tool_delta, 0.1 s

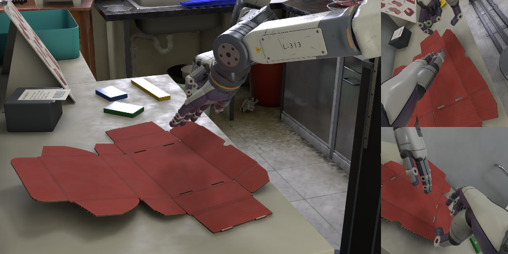R 27 426 1144, -32 93 -17, -82 -36 -45, 36, tips 16 13 112, 15 84 116, 6 44 74, -10 40 66, -22 39 60. L 50 445 975, 7 99 -11, 55 -13 -82, 30, tips 56 -103 75, 27 -144 96, 4 -153 102, -18 -145 98, -39 -120 89. Base. Camera 1311, 0 39 92, 100 0 0

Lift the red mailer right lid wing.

R475546497509500500510t500492510i500505507m500500500r500500499l500500500 L519502519506501476499t499500500i500500500m500500500r500500499l499497496 B500500500
